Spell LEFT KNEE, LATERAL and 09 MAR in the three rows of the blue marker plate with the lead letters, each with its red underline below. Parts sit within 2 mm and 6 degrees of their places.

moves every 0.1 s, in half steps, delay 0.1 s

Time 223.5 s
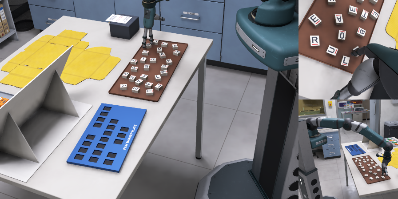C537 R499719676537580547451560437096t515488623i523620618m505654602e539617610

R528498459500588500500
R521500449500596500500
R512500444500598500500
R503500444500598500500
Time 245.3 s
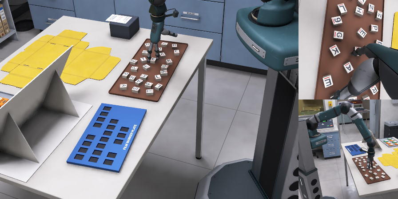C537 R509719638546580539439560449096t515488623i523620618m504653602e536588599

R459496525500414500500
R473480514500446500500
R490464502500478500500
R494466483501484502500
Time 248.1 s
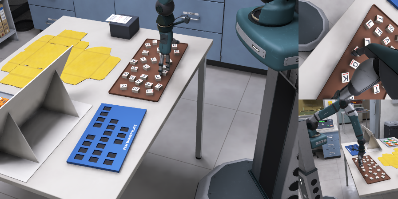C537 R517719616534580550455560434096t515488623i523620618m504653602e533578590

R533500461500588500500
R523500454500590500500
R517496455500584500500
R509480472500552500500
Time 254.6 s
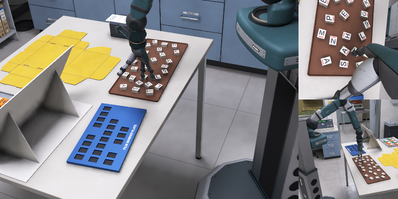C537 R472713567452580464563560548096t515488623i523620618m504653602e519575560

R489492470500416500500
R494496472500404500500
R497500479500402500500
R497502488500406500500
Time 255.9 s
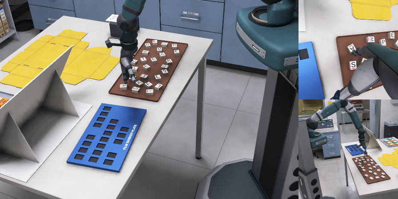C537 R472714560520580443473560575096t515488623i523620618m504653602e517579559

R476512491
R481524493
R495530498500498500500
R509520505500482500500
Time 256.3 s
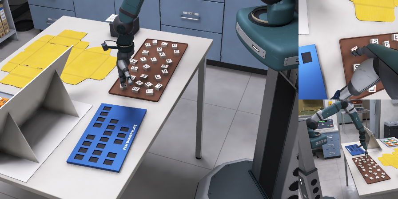C537 R469717559520580443474560575096t515488623i523620618m504653602e515583558

R520506511501460502500
R534500522501432502500
R542500534500410500500
R539500544500400500500
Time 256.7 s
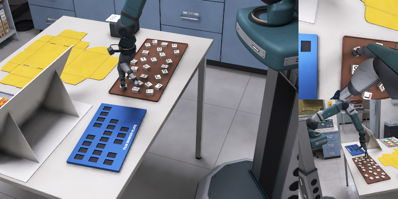C537 R473719562536580452452560564096t515488623i523620618m504653602e515584560

R531500550500398500500
R520500554500398500500
R511500559499396498500
R498500558499396498500
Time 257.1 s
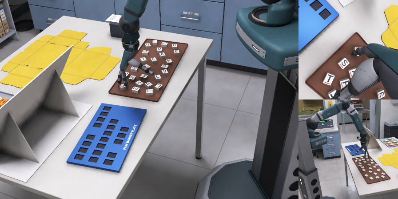C537 R481719572558580484423560521096t515488623i523620618m504653602e517584565

R486500557500398500500
R476500553500398500500
R468500550500398500500
R457500541500398500500
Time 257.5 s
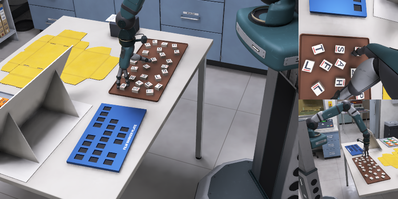C537 R478719588550580534434560455096t515488623i523620618m504653602e516587569

R451500533500398500500
R446498520501398502500
R446496511501404502500
R465480505500440500500
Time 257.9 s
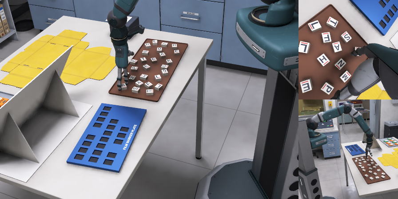C537 R467719596512580559484560422096t515488623i523620618m504653602e515592569

R489464500500478500500
R514466492500492500500
R528478481500490500500
R545488469500486500500
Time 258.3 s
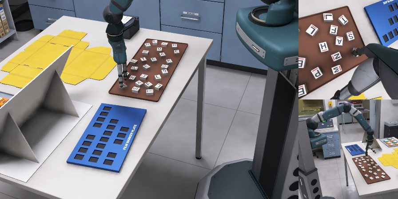C537 R463714596495580560507560420096t515488623i523620618m504653602e515588568

R558492463500482500500
R561498461500480500500
R558504463500482500500
R544508471500486500500
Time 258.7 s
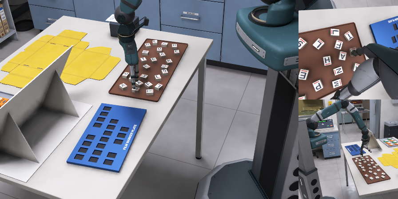C537 R474712588487580559517560422096t515488623i523620618m504653602e519579565

R531510482499490498500
R516508493
hold
R500500500500500500500
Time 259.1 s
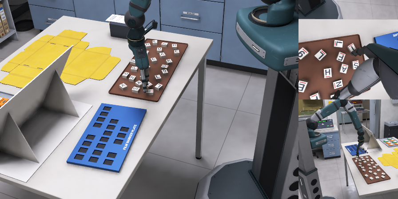C537 R481714584483580558523560424096t515488623i523620618m504653602e520576563

hold
R503500501
R515506504
R525514506
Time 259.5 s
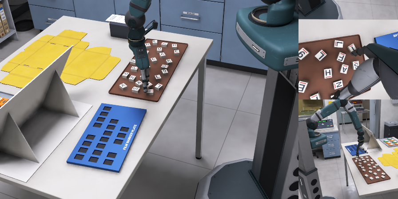C537 R481714584482580558523560424096t515488623i523620618m504653602e520576563

R518524505
R507530501500502500500
R510520502500516500500
R521508502500536500500
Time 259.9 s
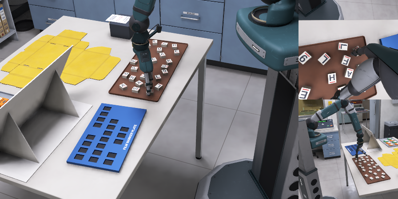C537 R485719585484580558521560423096t515488623i523620618m504653602e519579565

R536500501500560500500
R548498498500580500500
R550500490500588500500
R549500482500588500500
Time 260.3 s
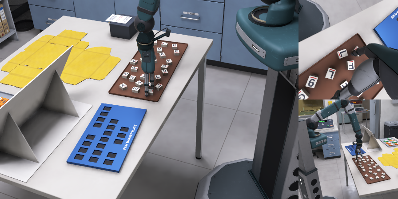C537 R493719585508580560489560421096t515488623i523620618m504653602e520578566

R543500474500590500500
R539496469500584500500
R523480479500552500500
R506464495500522500500
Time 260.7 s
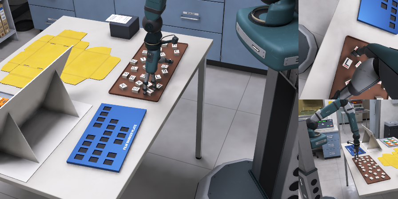C537 R504719579545580540440560447096t515488623i523620618m504653602e521576567

R492466510499518498500
R484478523499530498500
R471488537500548500500
R460494547500562500500
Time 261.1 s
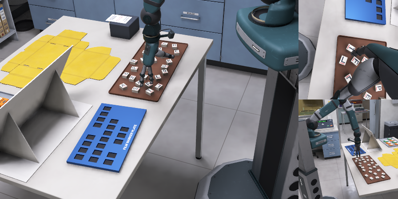C537 R503713580551580533433560457096t515488623i523620618m504653602e524571567

R454500554500568500500
R454504554500564500500
R463508545500550500500
R476510530501532502500
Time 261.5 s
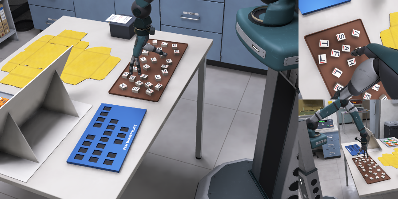C537 R493713591560580503420561496096t515488623i523620618m504653602e524576574

R489506514501516502500
R497502503
hold
R500500500
R499500498
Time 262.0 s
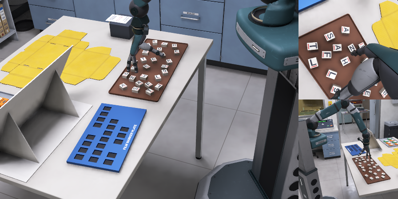C537 R491714594560580496420560505096t515488623i523620618m504653602e524579577

R499506483
R499514468
R497524475
R498530490500504500500
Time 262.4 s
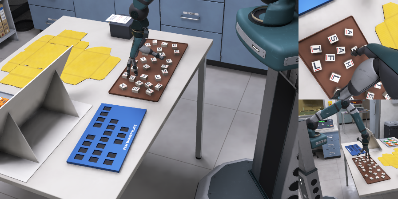C537 R491716590560580496420560505096t515488623i523620618m504653602e523580575

R499520492500518500500
R497508484500538500500
R489500470500566500500
R479498459500586500500
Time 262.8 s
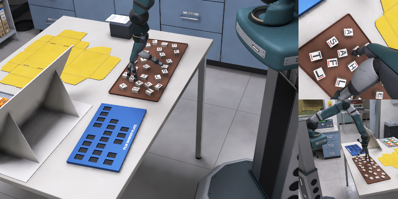C537 R490720586558580484423560522096t515488623i523620618m504653602e521582575

R470500459500594500500
R464500464500598500500
R459500472500598500500
R454500481500598500500
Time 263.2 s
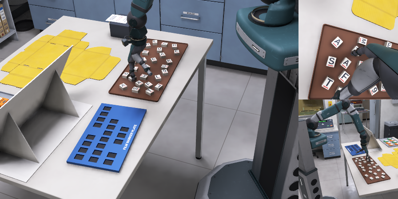C537 R483719577538580453450560562096t515488623i523620618m504653602e519582571

R448500493500598500500
R446500502500598500500
R449500514501598502500
R451500522501598502500
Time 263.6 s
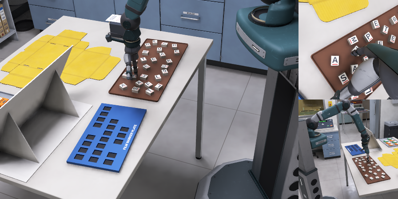C537 R469719575491580440513560579096t515488623i523620618m504653602e517584568

R456500533500598500500
R460496538500590500500
R477480526500556500500
R491464509500524500500
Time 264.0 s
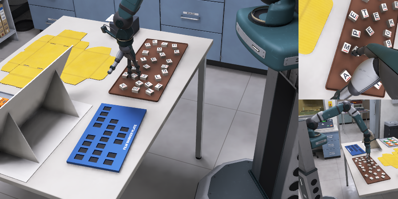C537 R459719583456580459559560554096t515488623i523620618m504653602e516588569

R485466507501520502500
R472478515500530500500
R454490525500548500500
R450500531500560500500
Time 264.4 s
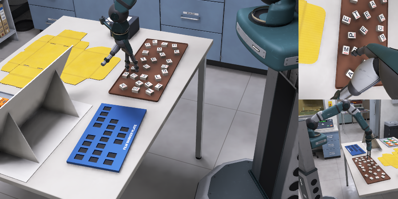C537 R454712586448580469569560540096t515488623i523620618m504653602e517585568

R460506527500552500500
R473508519500534500500
R486506508500518500500
hold
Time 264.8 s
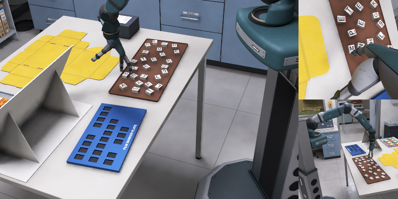C537 R446714592441580488579560515096t515488623i523620618m504653602e514592569

hold
hold
R498504521
R498512538
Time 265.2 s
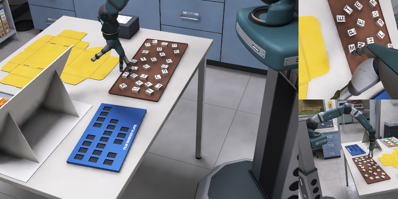C537 R445714592441580489579560515096t515488623i523620618m504653602e514593569

R500524529
R501530506501496502500
R501522482501480502500
R504516465501460502500m500496506
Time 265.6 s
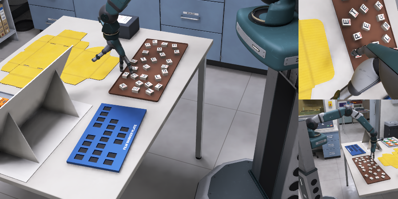C537 R445717596442580487579559517096t515488623i523620618m505657597e514597572

R514514454502432504500m499492510
R527512448501408506500m499491512
R540512449501398506500m502486516
R551512453501394506500m502483517
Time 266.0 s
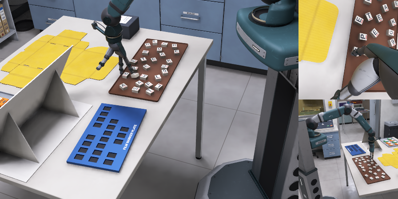C537 R449718587455581462564559549096t515488623i523620618m503657598e514595570

R558506463500394504500i500502499m502497503
R557504472501404502500i500506496m503506492
R538488483501440502500i499508494m503507491
R520470491500474500500i498508494m503507491
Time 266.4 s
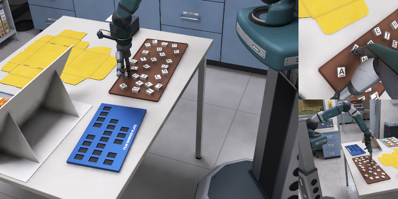C537 R463718578495580440507560580096t515488623i524624615m505649607e516588569

R530466489500476500500i499502499m500506493
R557478481500462500500i500497502m498503498
R591488474499440498500i501495503m498500501
R617492473499422498500
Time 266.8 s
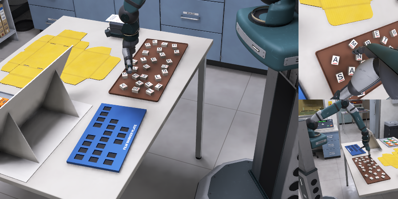C537 R473713575510580441486560579096t515487623i523624615m506655599e519580568

R632494476500412500500i500498501
R632498482500408500500m499499501
R622502489499412498500
R605506494499422498500
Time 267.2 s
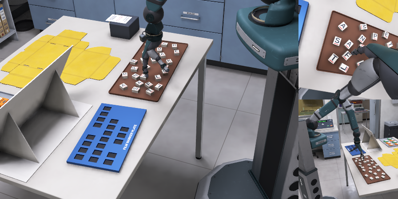C537 R502712571544580460441559554096t515488623i523621616m505653602e526570568

R576510498499440498500
R550510499499460498500
R525506502499480498500
R507502501
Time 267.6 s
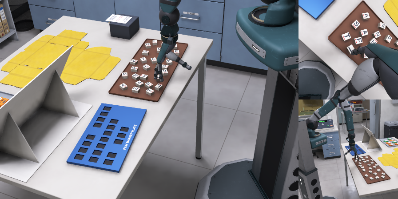C537 R518714571556580479425560528096t515488623i523621616m504653602e528568570

hold
hold
R495506489500494500500
R494514481500490500500
R493524485
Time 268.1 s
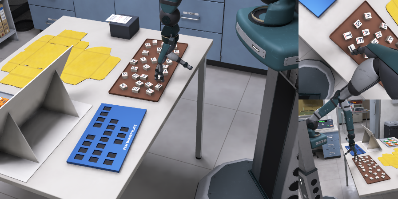C537 R518714570557580481424560525096t515488623i523621616m504653602e527568570

R497530493500502500500
R495522489500518500500
R491508480500540500500
R479500468501568502500
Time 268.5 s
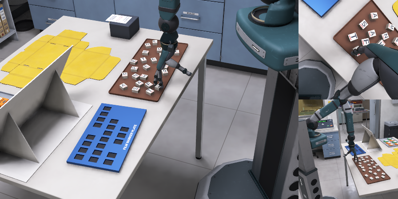C537 R517719568557580481425561525096t515488623i523621616m504653602e524573569

R467498460501590502500
R455500463500598500500
R447500471500600500500
R442500484500602500500
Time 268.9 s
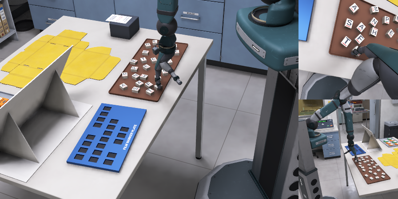C537 R511719560539580454448560561096t515488623i523621616m504653602e522573564

R440500494500602500500
R441500505500602500500
R441500516500602500500
R444500526500602500500
